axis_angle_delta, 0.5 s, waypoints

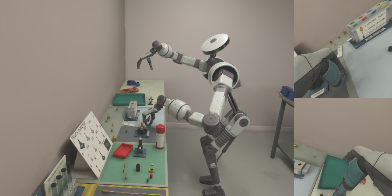R 744 -250 407, 0 0 -100, 97 -23 0, 119, tips 21 -14 152, 30 130 154, 6 130 155. L 676 286 27, 2 0 -100, -100 0 -2, 0, tips 21 -43 153, 25 -70 155, 9 -54 85. Base. Camera 589 2071 834, 5 -95 -31, -100 -6 2

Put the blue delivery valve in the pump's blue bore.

right thumb: 0.0 0.0 0.0
left position: 0.6 -0.8 2.8; rotation: 0.00 0.00 -1.00 3.9; thumb: 0.1 -0.9 -0.2; index: 0.1 0.9 -0.3; middle: 0.0 0.0 -0.7
base: 0.0 0.0 0.0
